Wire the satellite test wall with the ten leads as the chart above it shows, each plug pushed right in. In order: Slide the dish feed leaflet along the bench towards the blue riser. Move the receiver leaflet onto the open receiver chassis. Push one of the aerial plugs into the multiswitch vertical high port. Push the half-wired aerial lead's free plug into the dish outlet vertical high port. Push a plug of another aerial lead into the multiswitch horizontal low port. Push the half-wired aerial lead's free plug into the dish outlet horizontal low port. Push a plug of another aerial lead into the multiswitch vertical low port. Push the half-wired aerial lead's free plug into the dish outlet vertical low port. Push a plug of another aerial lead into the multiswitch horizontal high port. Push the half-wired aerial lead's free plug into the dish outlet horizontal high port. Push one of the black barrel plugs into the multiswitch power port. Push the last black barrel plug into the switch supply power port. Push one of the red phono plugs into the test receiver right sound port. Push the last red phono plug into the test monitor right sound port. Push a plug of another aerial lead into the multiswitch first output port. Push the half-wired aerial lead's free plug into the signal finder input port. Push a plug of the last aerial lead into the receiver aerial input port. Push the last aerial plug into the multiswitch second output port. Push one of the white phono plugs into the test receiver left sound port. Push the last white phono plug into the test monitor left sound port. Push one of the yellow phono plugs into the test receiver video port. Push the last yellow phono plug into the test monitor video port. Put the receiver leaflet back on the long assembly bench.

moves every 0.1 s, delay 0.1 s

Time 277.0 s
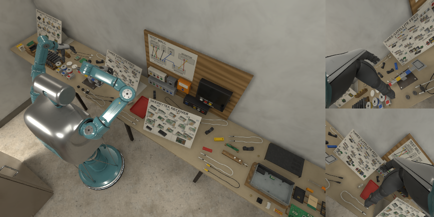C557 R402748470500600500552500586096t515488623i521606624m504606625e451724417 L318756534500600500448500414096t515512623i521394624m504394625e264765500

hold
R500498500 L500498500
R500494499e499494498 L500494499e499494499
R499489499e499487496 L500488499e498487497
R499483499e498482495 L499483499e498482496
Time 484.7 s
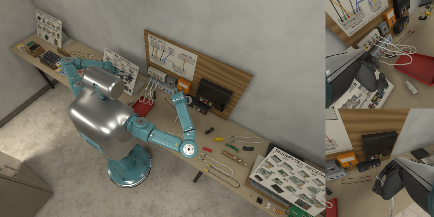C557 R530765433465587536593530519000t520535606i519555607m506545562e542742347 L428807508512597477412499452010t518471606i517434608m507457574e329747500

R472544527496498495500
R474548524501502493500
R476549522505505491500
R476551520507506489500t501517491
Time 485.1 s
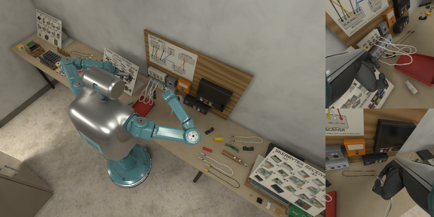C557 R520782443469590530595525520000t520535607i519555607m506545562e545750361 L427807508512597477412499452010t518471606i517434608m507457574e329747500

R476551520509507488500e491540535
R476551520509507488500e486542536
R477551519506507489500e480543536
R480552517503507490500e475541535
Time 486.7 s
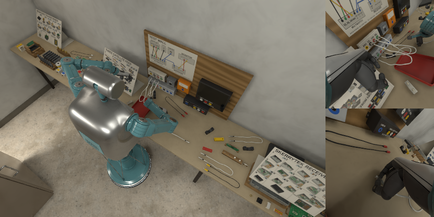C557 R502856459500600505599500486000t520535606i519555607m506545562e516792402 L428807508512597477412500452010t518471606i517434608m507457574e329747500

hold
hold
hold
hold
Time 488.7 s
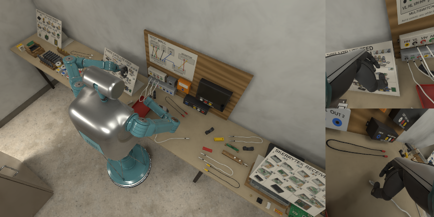C557 R503846459500600506600500494011t518528607i518565608m506543568e521789400 L425797523534594491493493400010t518471606i517434608m507457574e333747503

R508473493504466501500e534470469 L459523513498462497500
R508473493504463502500m500500502e533467462 L455529512499464497500
R508473493504462502500e530465457 L454531511499467497500
R508472494504462503500e525462454 L462526508500474498500
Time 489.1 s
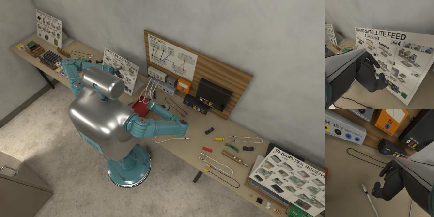C557 R506833456494599511588500548011t518529606i518565608m506543574e538772383 L406808530539591512551489415010t518471606i517434608m507457574e328750499

R508472494504463504500e519461453 L473518504500483499500
R508473494503463504500 L487510502500491500500
R507474493502462505500 L495504501
R507474494501464505500
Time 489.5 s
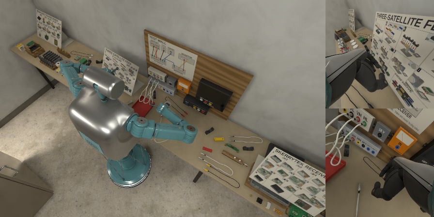C557 R509821453483598509548500587010t518529606i518565608m506543574e544756365 L396815532537591520569488428010t518471606i517434608m507457574e326751498

R508475495502467505500 L500500500500500500500
R506480497502475504500
R505486499501483503500
R502493500500491502500
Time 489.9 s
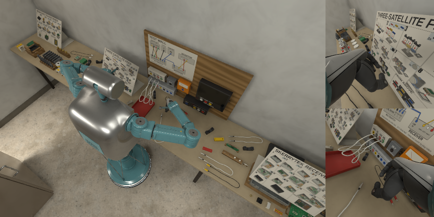C557 R511813451476597503510500599010t518529606i518565608m506543574e544749359 L396815532537591520569488429010t518471606i517434608m507457574e326751498

R501498501
hold
hold
hold
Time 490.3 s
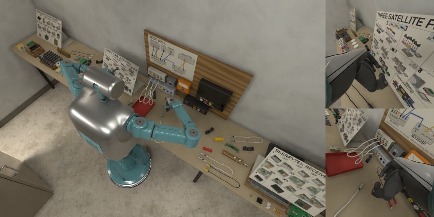C557 R511811451474597501502500600010t518529606i518565608m506543574e545748358 L396815532537591520569488428010t518471606i517434608m507457574e326751498

B500496500
B500488500
B500479500
B499470500
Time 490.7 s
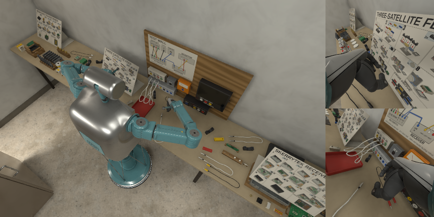C557 R514811449475597501502500600010t518529606i518565608m506543574e546748357 L398815530537591520569488428010t518471606i517434608m507457574e328751496

B499463500
B500456500
B500450500
B499444500
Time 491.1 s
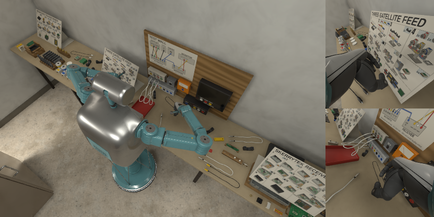C557 R528811439475597501502500600010t518529606i518565608m506543574e560748348 L413815520537591520569488428010t518471606i517434608m507457574e341751487

B499440500
B499437500
B499434500
B499432500
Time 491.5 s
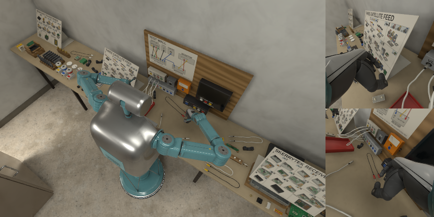C557 R551811423474597501502500600010t518529606i518565608m506543574e582748333 L436815504537591520569488428010t518471606i517434608m507457574e363751472

B499432500
B499433500
B499435501
B499438501
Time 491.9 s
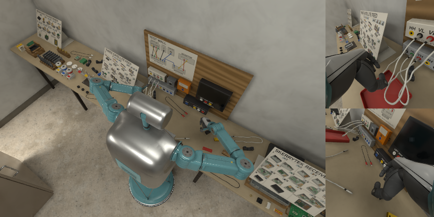C557 R577811406474597501502500600010t518529606i518565608m506543574e607748316 L461815487537591520569488429010t518471606i517434608m507457574e388751455

B499442500
B500447500
B500453500
B499460500
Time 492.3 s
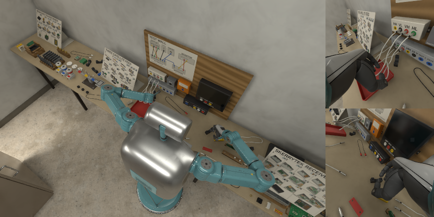C557 R598811392474597501502500600010t518529606i518565608m506543574e629748301 L482814473536591521569488429010t518471606i517434608m507457574e410751440

B499467500
B500474500
B500482500
B500491500
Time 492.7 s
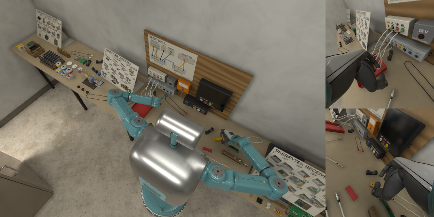C557 R609811384474597501502500600010t518529606i518565608m506543574e642748292 L494814465536591521569488429010t518471606i517434608m507457574e423751431

hold
hold
hold
hold
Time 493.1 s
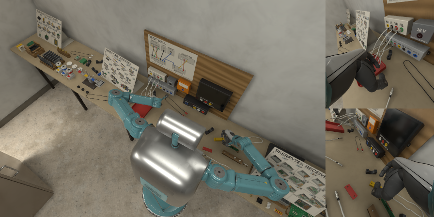C557 R610811383474597501502500600010t518529606i518565608m506543574e644748291 L494815465537591520569488429010t518471606i517434608m507457574e425751430

hold
hold
hold
hold
Le498508497
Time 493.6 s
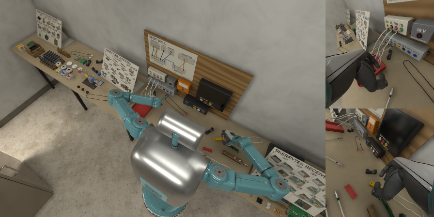C557 R610811383474597501502500600010t518529606i518565608m506543574e644748291 L495815464537591520569488429010t518471606i517434608m507457574e425751430

Le497514495
Le497516494
Le498515494
Le498515494
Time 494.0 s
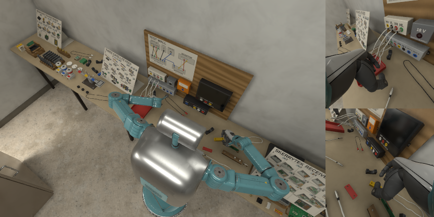C557 R610811383474597501502500600010t518529606i518565608m506543574e644748291 L495815464537591520569488429010t518471606i517434608m507457574e424756428

Le499517493
Le499517493
Le500518492
Le501520491
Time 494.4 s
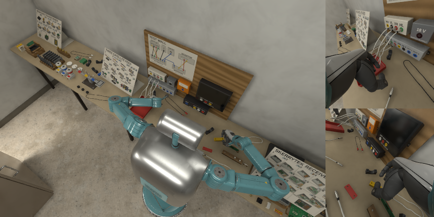C557 R610811383474597501502500600010t518529606i518565608m506543574e644748291 L495815464537591520569488429010t518471606i517434608m507457574e423765425

Le501522490
Le503524488
Le504526487
Le506528485
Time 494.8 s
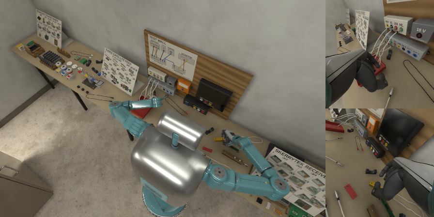C557 R610811383474597501502500600010t518529606i518565608m506543574e644748291 L495814464537591520569488429010t518471606i517434608m507457574e424772421

Le509531484
Le511532482
Le514532481
Le517531479
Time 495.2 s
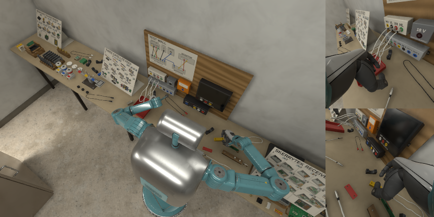C557 R610811383474597501502500600010t518529606i518565608m506543574e644748291 L495815464537591520569488428010t518471606i517434608m507457574e427785414

Le520531478
Le523529478
Le526528479
Le528525478
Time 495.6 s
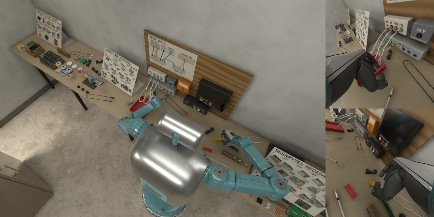C557 R610811383474597501502500600010t518529606i518565608m506543574e644748291 L495815464537591520569488428010t518471606i517434608m507457574e435798405

Le530523478
Le532520479
L501501499501499500500e532518480
L502506496501495500500e524512482
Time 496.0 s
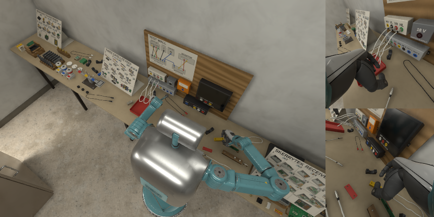C557 R610811383474597501502500600010t518529606i518565608m506543574e644748291 L495815464537591520569488429010t518471606i517434608m507457574e448808396

L503513491502490501500e514508483
L505523484503483502500
L508532477504476503500
L510539473504471503500
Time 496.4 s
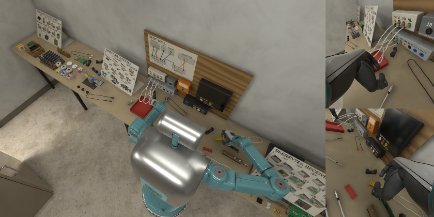C557 R610811383474597501502500600010t518529606i518565608m506543574e644748291 L496822460530591530582491443010t518471606i517434608m507457574e457813387

L510541472505470504500
L509539476504474504500e525503477
L507534482503480503500
L503526489502488502500
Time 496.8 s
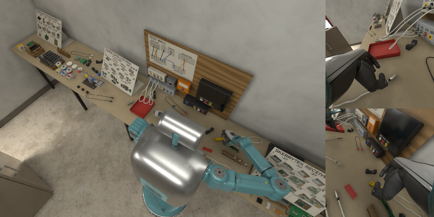C557 R610811383474597501502500600010t518529606i518565608m506543574e644748291 L499839449511589544598498479010t518471606i517434608m507457574e468816375

L501517495500495501500
L500508498
L500503500
L500501500500500500500
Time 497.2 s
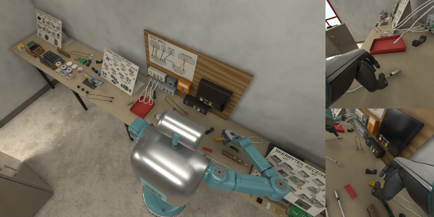C557 R610811383474597501502500600010t518529606i518565608m506543574e644748291 L500845447506589545599500487010t518471606i517434608m507457574e472816372

hold
L500500501
L501504506
L502509513500499500500
L503514519
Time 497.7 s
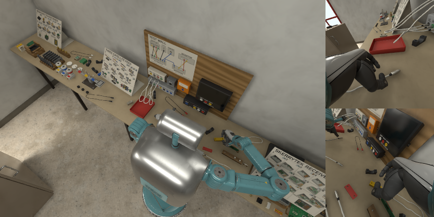C557 R610811383474597501502500600010t518529606i518565608m506543574e644748291 L500846448506589545599500487010t518471606i517434608m507457574e472816372

L504517522
L503517517
L501515509t500498500i500503500
L500513503t500495500i501505500
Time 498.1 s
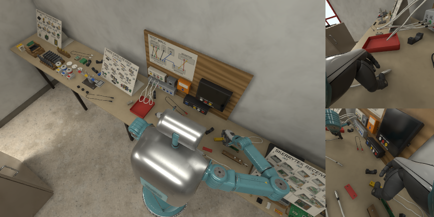C557 R610811383474597501502500600010t518529606i518565608m506543574e644748291 L501854457505589545599500488010t518471606i517434608m507457574e476815378

L500510501i501505500
L500506500i501505500
L500503500i500505500
Lt500499500i500505500
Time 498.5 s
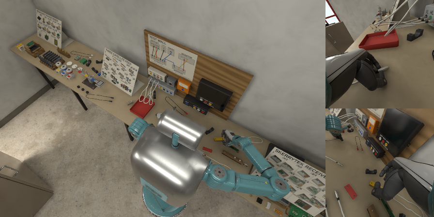C557 R610811383474597501502500600010t518529606i518565608m506543574e644748291 L501857457506589545599500488003t518466606i519440608m507457574e476815378

Li499500500
Lt500496497i501506496m500500499
Lt501488493i502512492m500500497
Lt502483490i504517489
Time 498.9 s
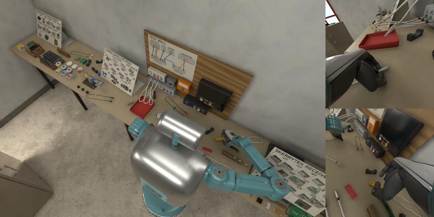C557 R610811383474597501502500600010t518529606i518565608m506543574e644748291 L501857457506589545599500488000t518465605i519443607m507457574e476815378

Lt502488493i503512493m500500497
Lt501490495i502510495m500500497
Lt501493497i502508497m500500497
Lm500500497
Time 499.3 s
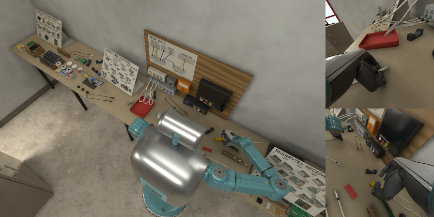C557 R610811383474597501502500600010t518529606i518565608m506543574e644748291 L501857457506589545599500488000t518465605i519444607m507456570e476815378

L500498500m500500497
L500495500
L500487502500501500500m500500497e496500504
L499479504500503501500
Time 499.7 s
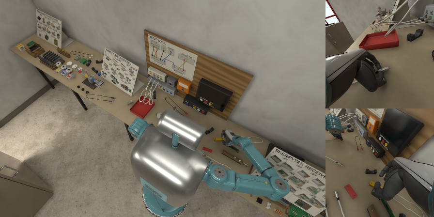C557 R610811383474597501502500600010t518529606i518565608m506543574e644748291 L501856457506589545599500488000t518465606i520444608m507456567e476815378

L497467512500508502500
L495459521500514504500m500499498
L493456533501521506500
L492460543503527508500e468492532
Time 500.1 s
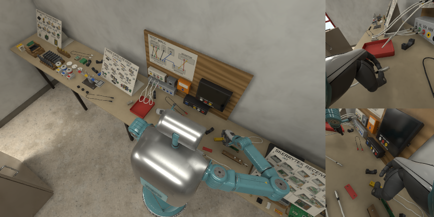C557 R610811383474597501502500600010t518529606i518565608m506543574e644748291 L500841464509589544596504472000t518465606i520444608m507456564e469814385

L491474548504531509500e461489532
L493489550504530508500t501491496i500509495e464487528
L500503548504519506500t501489495i500510494e484489526
L508510545503507503500t501488493i501512492
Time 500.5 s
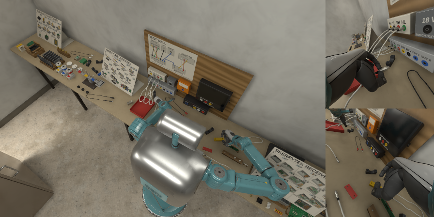C557 R610811383474597501502500600010t518529606i518565608m506543574e644748291 L497832482516589543577516439000t518465606i520444608m507455563e458810396

L514512541502496501500t502486492i503513492
L515510536501489500500t502484490i503515490
L508510528501489500500t502482489i502517488
L497511523501492500500
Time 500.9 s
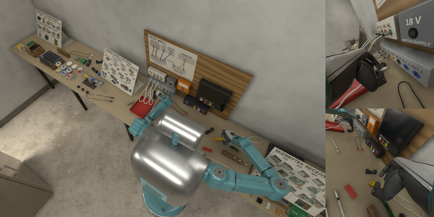C557 R610811383474597501502500600010t518529606i518565608m506543574e644748291 L501836500512588545578520440000t518464606i519444608m507455563e468806407

L486512519t503481489i504518488
L481512517
L479512516
L480511515t502484491i503515490m500499499
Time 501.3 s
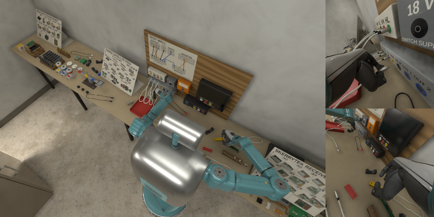C557 R610811383474597501502500600010t518529606i518565608m506543574e644748291 L497840509508588547581521446000t518464606i519444608m507455563e471803412

L485508511t501488494i503512493m500499498
L490505507t501491496i502510495
hold
Lm500500501
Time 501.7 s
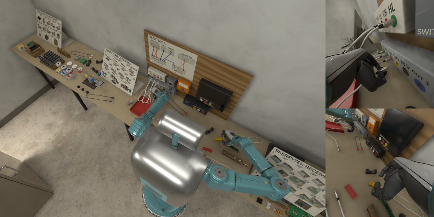C557 R610811383474597501502500600010t518529606i518565608m506543574e644748291 L490844514508588547581521446000t518464606i519444608m507454562e469801414

hold
hold
hold
hold
L502501504499499500500
